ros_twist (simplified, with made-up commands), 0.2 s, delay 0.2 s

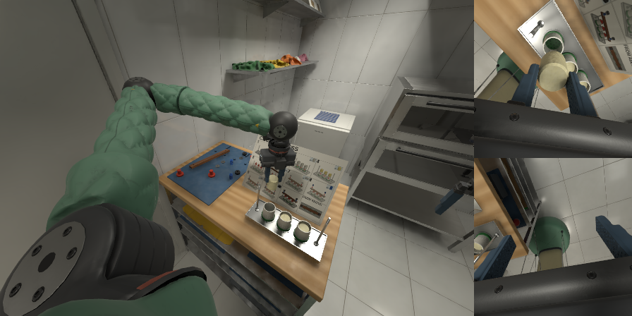R 670 -215 1200, 0 0 -100, 0 -100 0, 110. L 548 257 1141, 0 0 -100, 72 -69 0, 38. Base. Head 42 34. Camera 128 59 1540, 61 55 -57, 67 -74 -1

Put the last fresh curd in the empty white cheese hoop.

right_twist: {linear: {x: 0.001, y: 0.003, z: 0.000}, angular: {x: 0.00, y: 0.00, z: 0.00}}
right_gripper: {position: 0.110}
left_twist: {linear: {x: 0.000, y: -0.002, z: -0.123}, angular: {x: 0.00, y: 0.00, z: 0.00}}
left_gripper: {position: 0.038}
cmd_vel: {linear: {x: 0.000, y: 0.000}, angular: {z: 0.00}}
head: {pan: 0.00, tilt: 0.00}
